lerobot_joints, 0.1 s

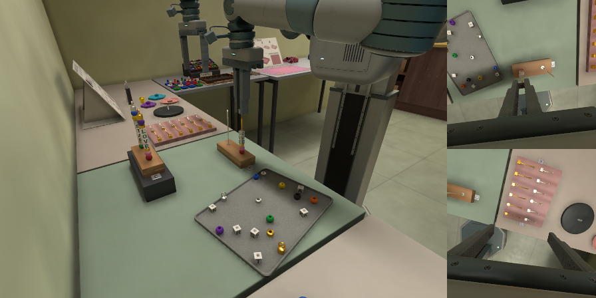R joints -19 126 14 121 116 -67 37, 459 -423 254, 0 0 -100, 0 -100 0, 128. L joints 89 8 -82 99 -90 97 -98, 531 -70 183, 0 0 -100, -15 -99 0, 14. Torso joints 689. Base. Camera 970 408 400, -53 -70 -47, -78 62 -4
{"right_j1.pos": -19.1, "right_j2.pos": 125.6, "right_j3.pos": 14.2, "right_j4.pos": 121.4, "right_j5.pos": 115.9, "right_j6.pos": -66.5, "right_j7.pos": 36.6, "right_grip.pos": 100, "left_j1.pos": 88.8, "left_j2.pos": 8.0, "left_j3.pos": -82.5, "left_j4.pos": 98.6, "left_j5.pos": -90.0, "left_j6.pos": 97.4, "left_j7.pos": -98.0, "left_grip.pos": 11, "t1.pos": 689.3, "forward.pos": 0.0, "left.pos": 0.0, "turn_left.pos": 0.0}

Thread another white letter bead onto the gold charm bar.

{"right_j1.pos": -19.1, "right_j2.pos": 125.6, "right_j3.pos": 14.2, "right_j4.pos": 121.4, "right_j5.pos": 115.9, "right_j6.pos": -66.5, "right_j7.pos": 36.6, "right_grip.pos": 100, "left_j1.pos": 88.6, "left_j2.pos": 7.9, "left_j3.pos": -82.7, "left_j4.pos": 98.9, "left_j5.pos": -90.5, "left_j6.pos": 97.0, "left_j7.pos": -97.2, "left_grip.pos": 8, "t1.pos": 689.3, "forward.pos": 0.0, "left.pos": -0.1, "turn_left.pos": 0.0}
